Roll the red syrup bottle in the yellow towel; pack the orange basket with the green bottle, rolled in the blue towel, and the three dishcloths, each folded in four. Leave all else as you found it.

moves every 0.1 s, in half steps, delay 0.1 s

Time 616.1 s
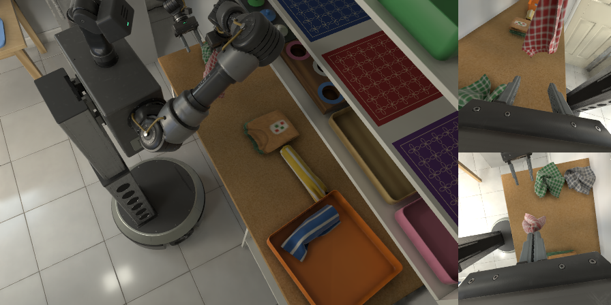C564 R492745480488594532587494549002e517653402 L466795525545553428415500447056e376726570

hold
hold
hold
hold
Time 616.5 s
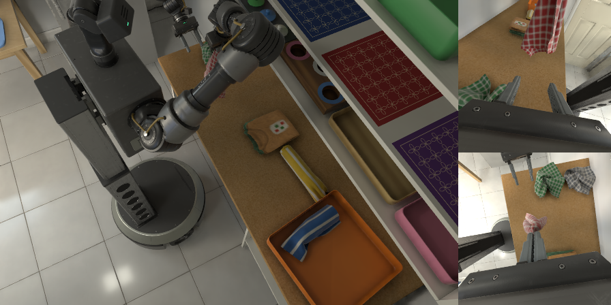C564 R492745480488594532587494549002e517653402 L466795525545553428415500447056e376726570

hold
hold
hold
L503500490
L507500478497502500495
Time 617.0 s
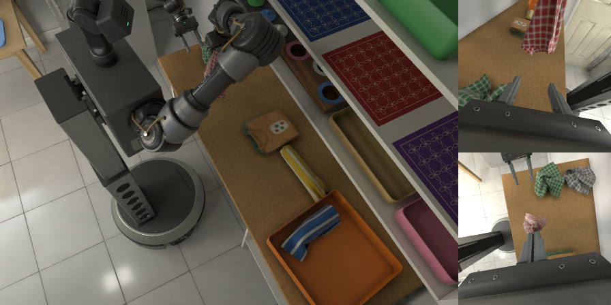C564 R492745480488594532587494549002e517653402 L466795525545553428415500447056e376726570

L512500461496504499500
L515502451497506498492
L517504440497506498500
L517504435497506498496
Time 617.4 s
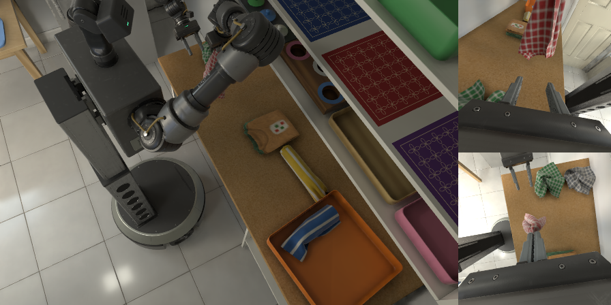C564 R492745480488594532587494549002e517653402 L468795517544551426414500449048e380729569

L517502430497506498500e535512496
L517502430497506498497
L518502436496506499500
L517502445496506499500
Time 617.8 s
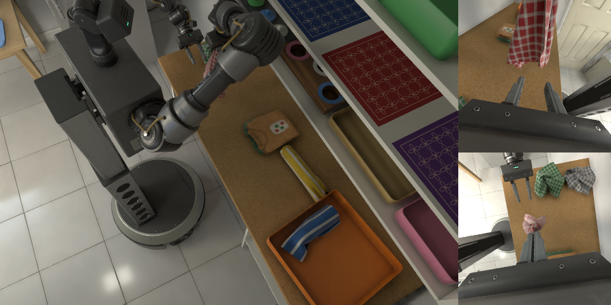C564 R492745480488594532587494549002e517653402 L471796505542549423412500452041e385731569

L511502458
L507502470498504499500
L503500482
hold
